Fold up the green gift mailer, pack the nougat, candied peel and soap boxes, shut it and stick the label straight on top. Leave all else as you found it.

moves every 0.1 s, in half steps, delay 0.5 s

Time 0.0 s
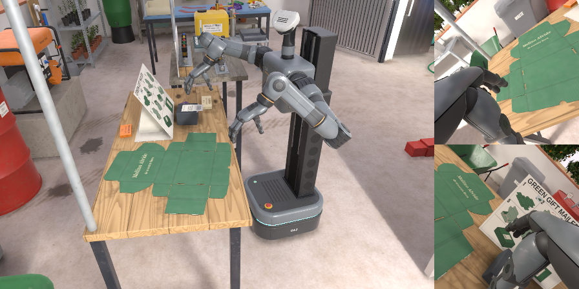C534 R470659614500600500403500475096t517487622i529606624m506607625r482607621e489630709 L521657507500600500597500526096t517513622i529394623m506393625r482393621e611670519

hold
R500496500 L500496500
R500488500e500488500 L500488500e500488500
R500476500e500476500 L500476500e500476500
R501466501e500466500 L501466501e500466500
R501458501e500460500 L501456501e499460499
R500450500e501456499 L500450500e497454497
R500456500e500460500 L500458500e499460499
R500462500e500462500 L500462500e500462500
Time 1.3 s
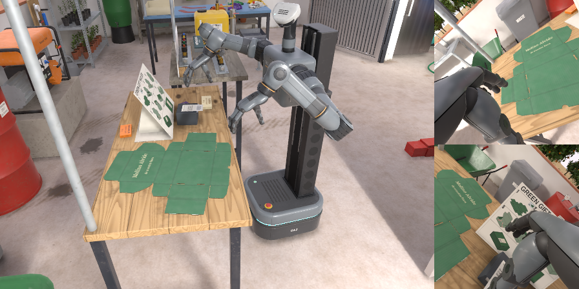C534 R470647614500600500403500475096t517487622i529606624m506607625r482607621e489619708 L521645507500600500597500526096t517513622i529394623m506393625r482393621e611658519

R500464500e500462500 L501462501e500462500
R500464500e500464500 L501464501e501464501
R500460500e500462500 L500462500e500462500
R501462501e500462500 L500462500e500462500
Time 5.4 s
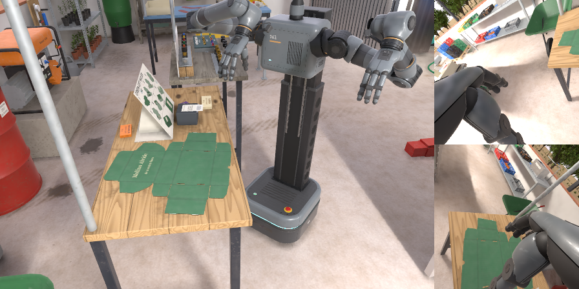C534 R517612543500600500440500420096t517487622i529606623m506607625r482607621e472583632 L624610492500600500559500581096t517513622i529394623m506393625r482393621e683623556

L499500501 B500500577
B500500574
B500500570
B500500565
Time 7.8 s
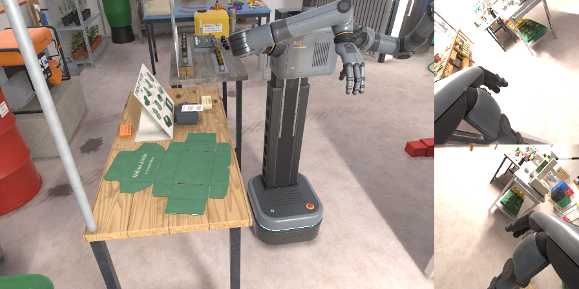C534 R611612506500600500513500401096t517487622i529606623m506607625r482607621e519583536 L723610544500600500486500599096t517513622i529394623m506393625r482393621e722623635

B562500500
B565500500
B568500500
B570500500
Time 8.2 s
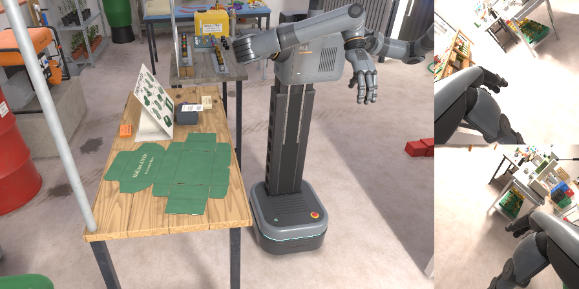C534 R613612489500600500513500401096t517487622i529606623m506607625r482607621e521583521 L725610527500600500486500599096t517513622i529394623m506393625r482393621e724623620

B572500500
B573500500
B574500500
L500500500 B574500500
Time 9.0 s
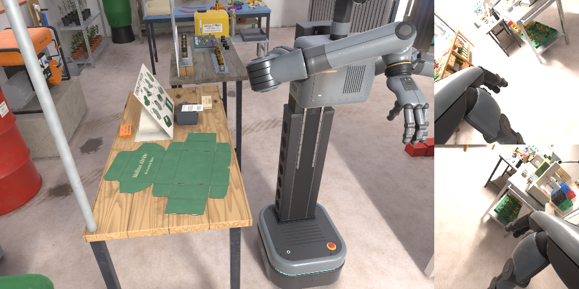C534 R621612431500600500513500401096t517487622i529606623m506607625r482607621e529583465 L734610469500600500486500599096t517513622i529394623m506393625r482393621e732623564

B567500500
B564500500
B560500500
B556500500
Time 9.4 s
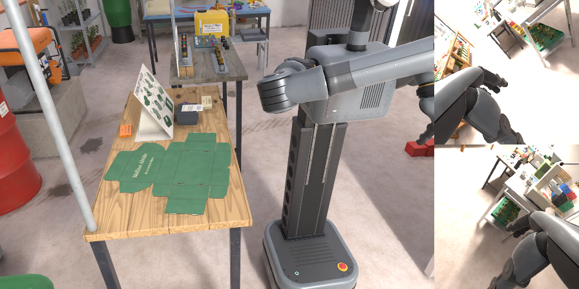C534 R626612399500600500513500401096t517487622i529606623m506607625r482607621e534583433 L738610437500600500486500599096t517513622i529394623m506393625r482393621e736623532

B552500500
B548500500
B543500501
B537500501
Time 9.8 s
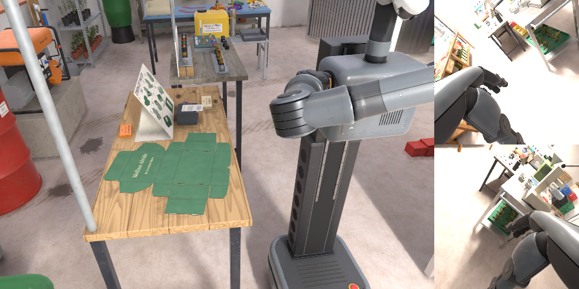C534 R630612371500600500513500401096t517487622i529606623m506607625r482607621e538583404 L742610409500600500486500599096t517513622i529394623m506393625r482393621e740623503

B531500500
B525500500
B519500500
B512500500
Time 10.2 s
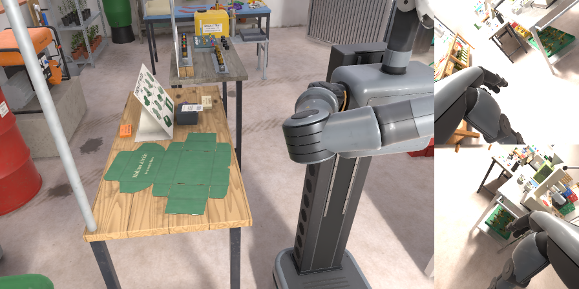C534 R633612347500600500513500401096t517487622i529606623m506607625r482607621e542583377 L745610385500600500486500599096t517513622i529394623m506393625r482393621e744623476

B506500500
R498498504 B502500498
B500500494
B500500487
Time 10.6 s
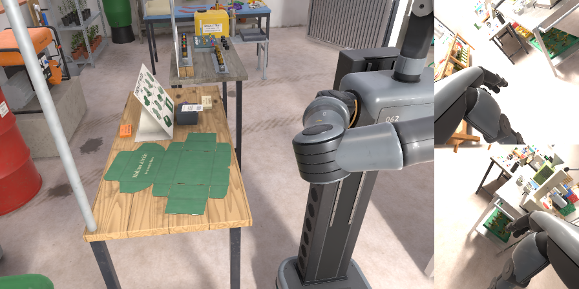C534 R635613336500600500513500401096t517487622i529606623m506607625r482607621e543583368 L747610374500600500486500599096t517513622i529394623m506393625r482393621e745623467

B500500480
B500500473
L497500497 B500500467
R497500500 B500500462
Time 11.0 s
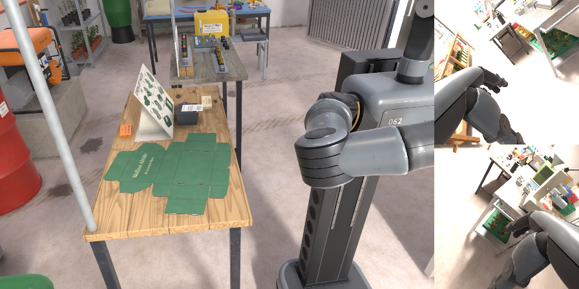C534 R634612334500600500513500401096t517487622i529606624m506607625r482607621e543583365 L747610372500600500487500599096t517513622i529394623m506393625r482393621e746623463

B500500457
B500500452
R499500501 L499500499 B500500446
R497500500 B500500441
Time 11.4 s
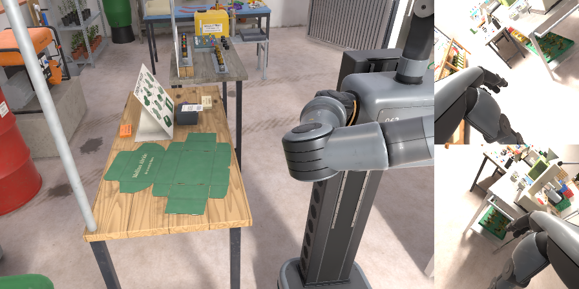C534 R627612334500600500507500400096t517487622i529606623m506607625r482607621e538583368 L741610364500600500493500600096t517513622i529394623m506393625r482393621e746623457

L497498500 B500500437
B500500433
B500500429
B500500425
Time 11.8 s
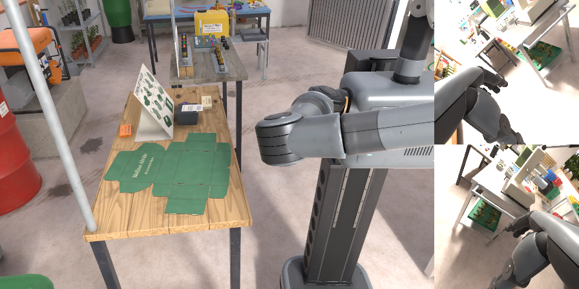C534 R609612334500600500493500400096t517487622i529606623m506607625r482607621e527583379 L727610349500600500506500600096t517513622i529394623m506393625r482393621e744623441

R499500501 L497500500 B500500421
B500500419
B500500417
B500500415
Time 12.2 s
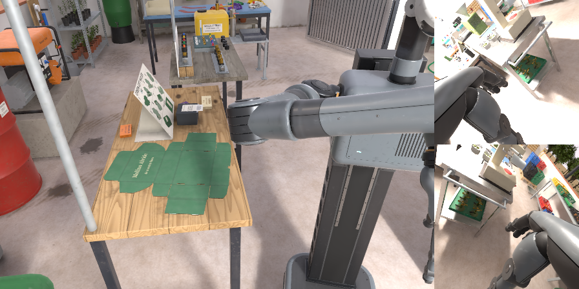C534 R585612338500600500474500403096t517487622i529606623m506607625r482607621e514583398 L703610330500600500525500597096t517513622i529394623m506393625r482393621e738623418

B500500413
B500500413
B500500413
B500500413
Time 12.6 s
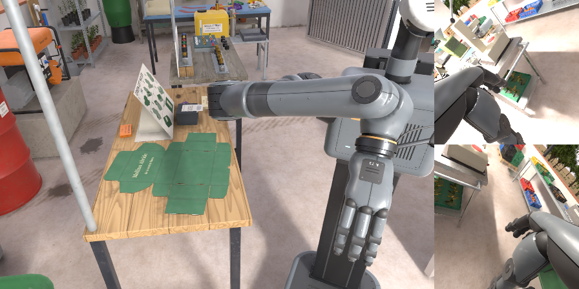C534 R557612349500600500453500412096t517487622i529606623m506607625r482607621e502583424 L670610314500600500547500588096t517513622i529394623m506393625r482393621e725622391

B500500414
B500500415
B500500417
R501498501 B500500419
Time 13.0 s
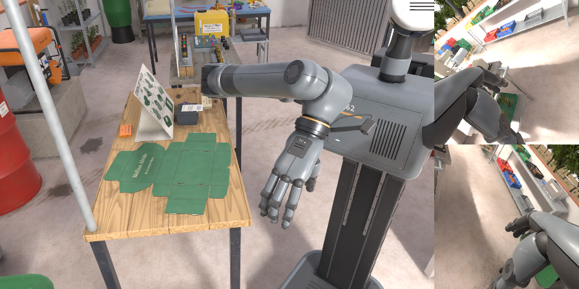C534 R531612369500600500432500427096t517487622i529606623m506607625r482607621e497583455 L631610306500600500568500573096t517513622i529394623m506393625r482393621e704622367

B500500421
B500500424
B500500428
B500500432
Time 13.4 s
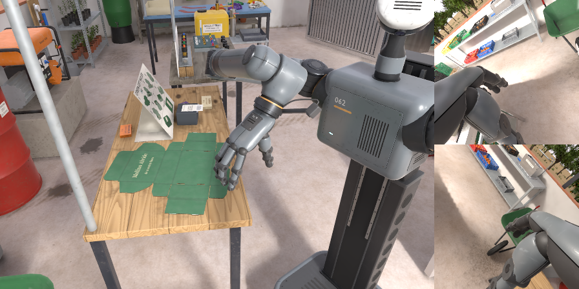C534 R509612398500600500414500449096t517487622i529606623m506607625r482607621e501583494 L587610309500600500586500551096t517513622i529394623m506393625r482393621e671622345

L501500499 B500500436
R501500499 B500500441
B500500446
L503500500 B500500451
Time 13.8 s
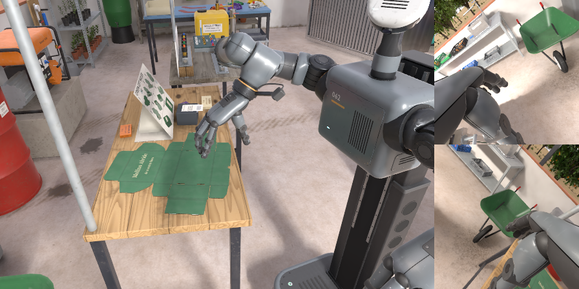C534 R498612421500600500405500468096t517487622i529606624m506607625r482607621e509583514 L557610318500600500594500533096t517513622i529394623m506393625r482393621e650622338

B500500457
B500500463
L501498499 B500500468
R500500497 B500500474
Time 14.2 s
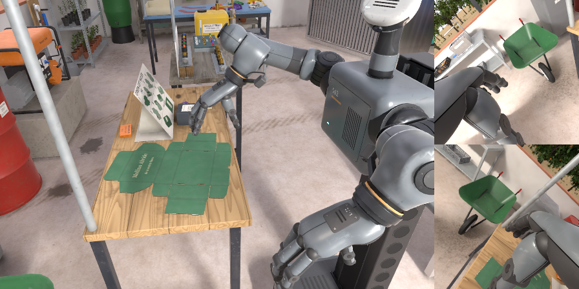C534 R493612445500600500401500486096t517487622i529606623m506607625r482607621e521583534 L531610332500600500599500515096t517513622i529394623m506393625r482393621e625622334

L501500499 B500500480
B500500487
L503500497 B500500493
hold
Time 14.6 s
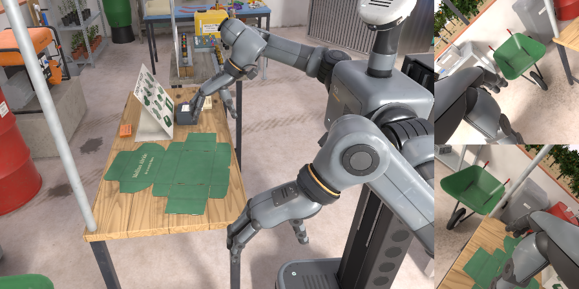C534 R492612460500600500400500498096t517487622i529606623m506607625r482607621e532583547 L516610344500600500600500502096t517513622i529394623m506393625r482393621e608623334

hold
hold
hold
R500500500
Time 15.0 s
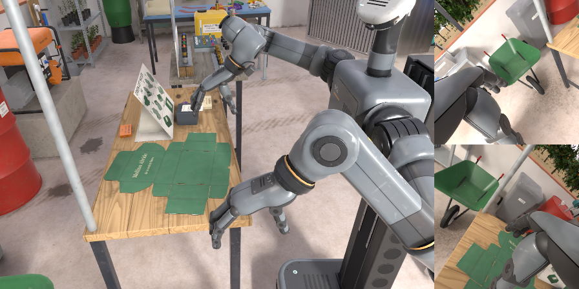C534 R492612467500600500400500504096t517487622i529606623m506607625r482607621e537583552 L510610350500600500600500497096t517513622i529394623m506393625r482393621e600623335

hold
L500500500
hold
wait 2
R503502494496500498500
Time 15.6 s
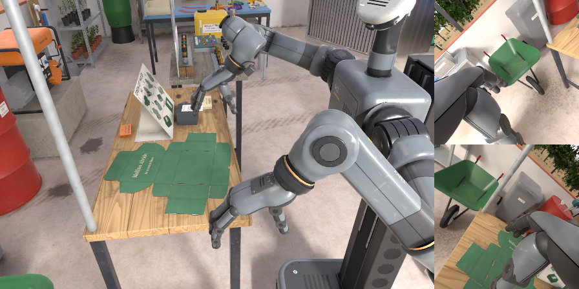C534 R492612467500600500400500504096t517487622i529606623m506607625r482607621e538583552 L510610350500600500600500497096t517513622i529394623m506393625r482393621e600623336

R508506488487500495500
R514508479481500491500e502510509
R518508470471502486500e505506512
R526508460461504481500e507510513
R533504453454506477500e506520516
R539496445446510471500e508520517
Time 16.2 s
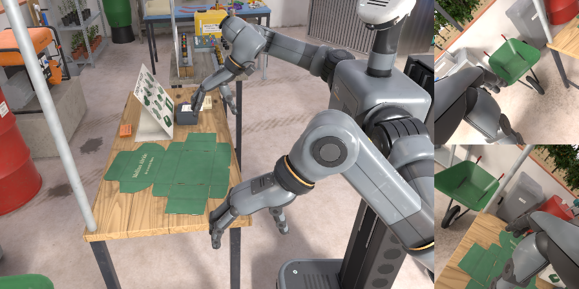C534 R493613466501600497400501504096t517487622i529606624m506607625r482607621e537583552 L510610350500600500600500497096t517513622i529394623m506393625r482393621e600623335

R541484441438514462500e509522519
R542470442431518455500e512526522
R539454445424524447500e516528526
R529434452419530436500e519528529
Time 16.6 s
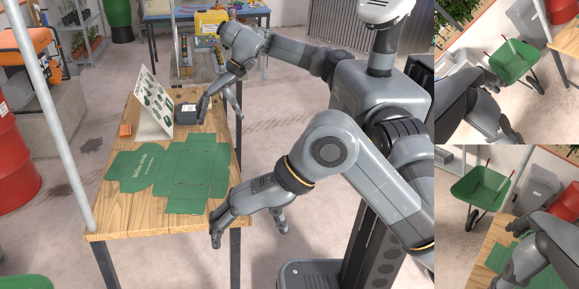C534 R499614456514594469401516504096t517487622i529606623m506607625r482607621e538587555 L510610350500600500600500497096t517513622i529394623m506393625r482393621e600623335

R514418465415534426500e520534528
R494404481414540419500e523534531
R469398502412544410500e526536531
R440400526411548400500e527534529
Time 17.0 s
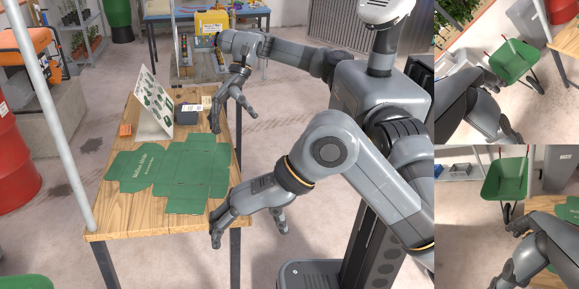C534 R507609444530567432410543502096t517487622i529606623m506607625r482607621e540590558 L510610350500600500600500497096t517513622i529394623m506393625r482393621e600623335

R412414555411550395500e530536529
R388434582410552390500e533534530
R373468607408554386500e536534530
R362506628408556386500
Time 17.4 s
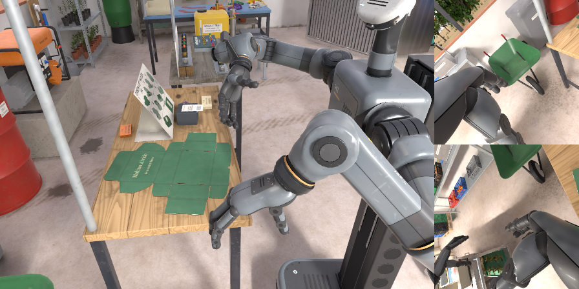C534 R507585437520486403451584478096t517487622i529606623m506607625r482607621e545598565 L510610350500600500600500497096t517513622i529394623m506393625r482393621e600623335

R366548643410558387500
R381586654411562389500
R403620658414566392500e537522523
R427644654416568398500e529518517
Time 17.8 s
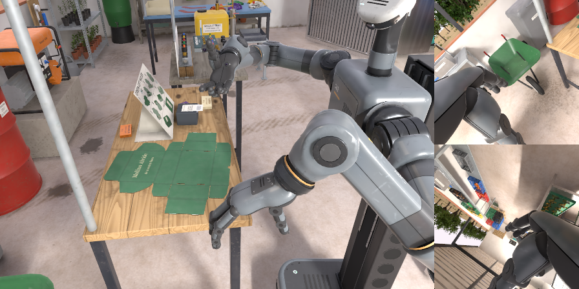C534 R486570450461441429498578437096t517487622i529606623m506607625r482607621e550602570 L510610350500600500600500497096t517513622i529394623m506393625r482393621e600623336

R455656645422570406500
R481654632428574414500
R502646618435574421500e517502509
R523634601441574430500e512494508
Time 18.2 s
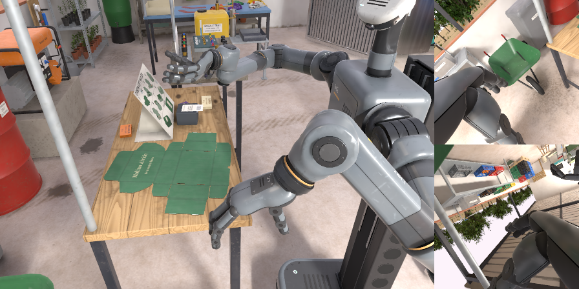C534 R454587488401485501498510400096t517487622i529606623m506607625r482607621e559608577 L510610350500600500600500497096t517513622i529394623m506393625r482393621e600623336

R539620589449574439500e507494505
R548604575458572446500e507496505
R553590563467566452500e506498503
R553576552473558456500e500498500
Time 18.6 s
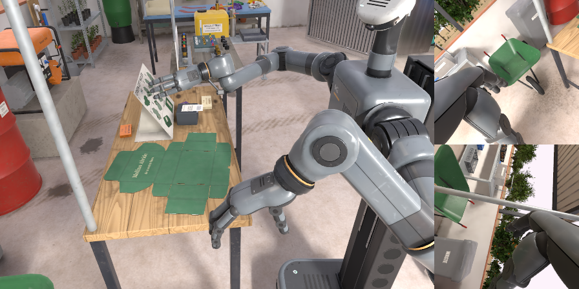C534 R449618515421549536449478417096t517487622i529606623m506607625r482607621e563611579 L510610350500600500600500497096t517513622i529394623m506393625r482393621e600623335

R552562542480550464500e500500500
R548546532486542470500e500500500
R540534523490534477500e500498500
R529524517495526483500e500500500
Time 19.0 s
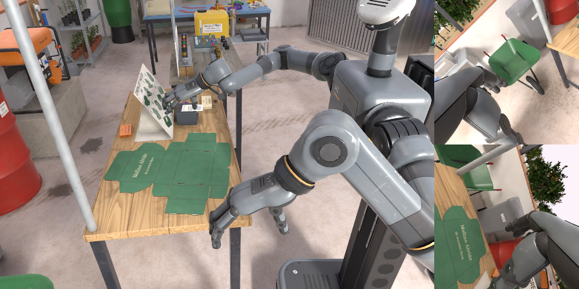C534 R459645534472588539408487463096t517487622i529606623m506607625r482607621e566610580 L510610350500600500600500497096t517513622i529394623m506393625r482393621e600623335

R521516511498516489500e500500500
R510506505499508496500e500500500
Re500500500
hold
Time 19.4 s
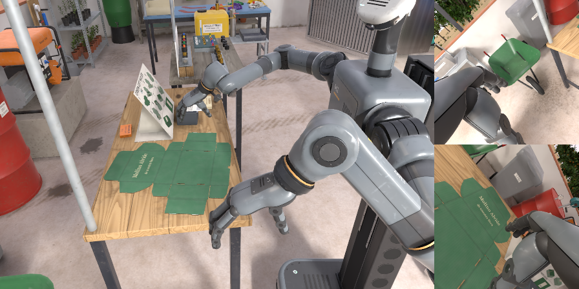C534 R471657542508595529400509498096t517487622i529606623m506607625r482607621e567610581 L510610350500600500600500497096t517513622i529394623m506393625r482393621e600623335

hold
R485524533t500505501i499495501m500494500r500494500 L464522511t500495501i499505501m500506500r501506500
R472550567t500511502i499489501m500489500r501489500 L431546526500500497500t500489502i499511501m500511500r501511500
R466566584499500499500i499488501m500488500r501488500 L426558544499502496500t500490501i499512501m500512500r501512500
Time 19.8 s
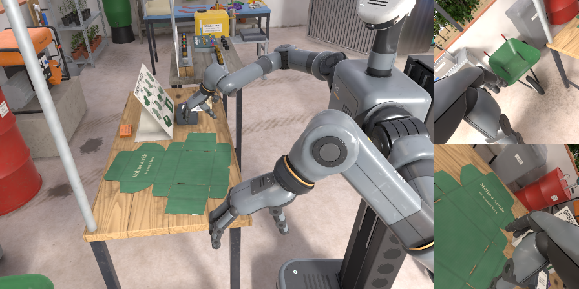C534 R475660543517595526402515509096t517487622i529606623m506607625r482607621e567610581 L510610350500600500600500497096t517513622i529394623m506393625r482393621e600623336

R464566585t500507500i500495500m500495500r500495500 L435558560499502496500t500488500i499512500m500512500r501512500
R467562582t500504500i500496500m500495500r500495500 L448558573t500489500i499512500m500512500r501512500
R468558581t500504500 L456558579500500497500t500488500i499511500m500512500r501512500
R468560581t500508501i500495500m500497500e488518490 L460558583t500494500i500502500m500502500r501506500
R467562582t500501500i500499500 L457558583500502497500t500484499i500507500m500504500r500504500
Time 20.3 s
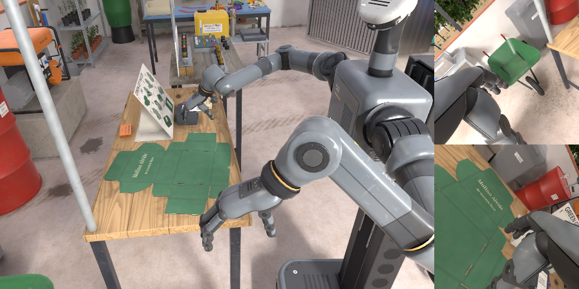C534 R473665550517595526402515509091t517493623i528599625m506601625r483601621e567611581 L504615352501600500600499497091t517507623i528401625m506399625r483399621e598620335

R464562582 L456560585502502496500t500497500i500502500
R469558575 L456560582t500491499i499507499m500505499r500501500
R481534547i500501500 L457560583502500496500t500505500i500499500m500501500
R494510517 L457558583502502496500
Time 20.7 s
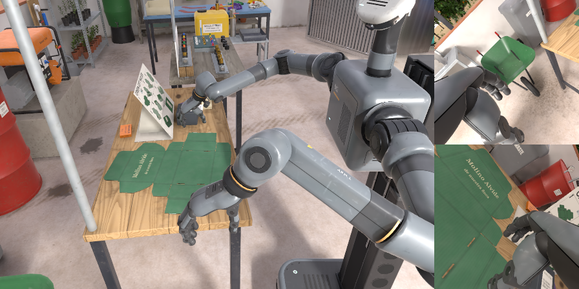C534 R465680570518595526402517508074t517501624i528591625m506592625r483592621e566617579 L490629368505600499600495496058t517491624i527417625m506416625r484417621e589612334

L458556585500502497500
L460558583500502497500
L458558585500502497500
L458558585500502497500
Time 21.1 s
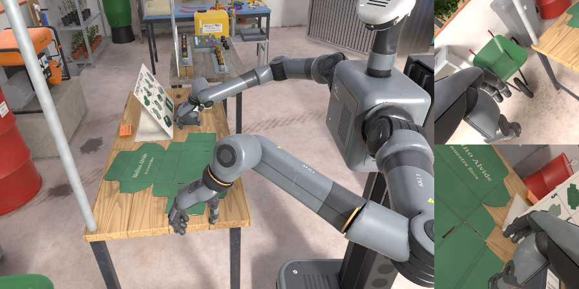C534 R458692585519595526402517508073t517502624i528591625m506592625r483592621e561621575 L482640383508600499600492496047t517483623i526421625m506419624r484419621e579611336

L457558583500500497500
L457558583500500497500
L457558583500502497500
L459558582500502497500
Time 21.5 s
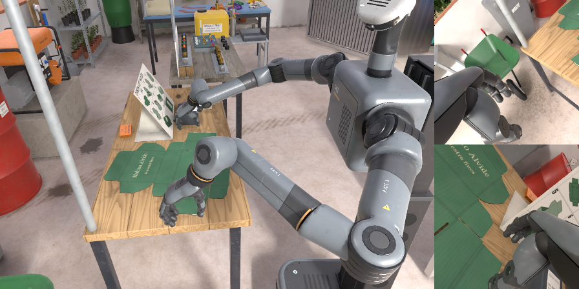C534 R458693587518595526402516508073t517502624i528591625m506592625r483592621e561622574 L473653401512599499599488495052t517487623i527420625m506419625r484419621e562622345

L459558582500502497500
L457560583500500497500
L457560583500500497500
L459558582500502497500
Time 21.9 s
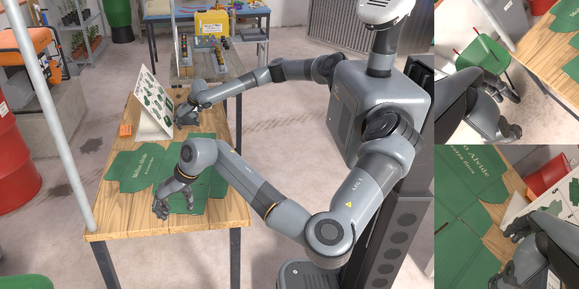C534 R458693587518595526402516508073t517502624i528591625m506592625r483592621e561622574 L463665418515599499599485494052t517488623i527419625m506419625r484419621e548630359

L459558582500502497500
L460556583500500497500
L468548584500500497500
L480536584500500497500
